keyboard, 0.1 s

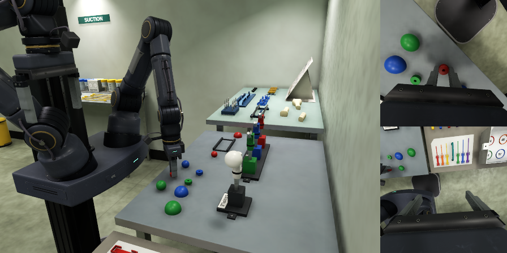R -301 135 567, 0 100 0, -39 0 -92, 110. L -83 473 896, 0 100 0, -27 0 96, 24. Base. Camera 1294, -1 31 95, 100 4 0

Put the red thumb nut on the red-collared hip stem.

L> r8 x24
